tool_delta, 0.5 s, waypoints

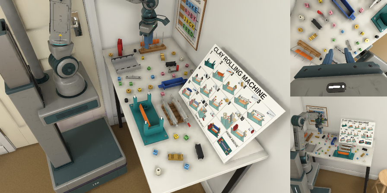R 17 599 957, -1 100 3, -41 2 -91, 37. Camera 796, 0 72 70, 100 0 0

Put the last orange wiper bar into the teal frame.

R433325506499501458500
